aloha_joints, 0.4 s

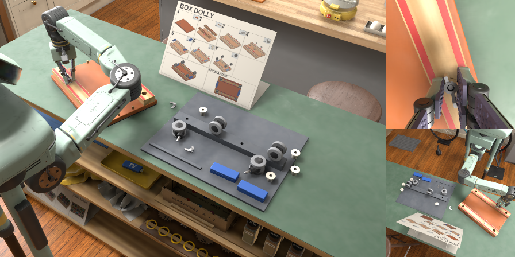R joints 2 101 -77 93 -78 102 -146, 594 372 951, 0 0 -100, -86 51 0, 15. Torso joints 618. Base. Camera -69 -778 1894, 56 45 -69, 65 -76 2
[0.040, 1.767, -1.344, 1.621, -1.358, 1.784, -2.548, 0.12, 0.618, 0.000, 0.000, 0.000]

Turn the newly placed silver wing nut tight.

[0.057, 1.828, -1.401, 1.621, -1.298, 1.716, -1.598, 0.01, 0.618, 0.000, 0.000, 0.000]
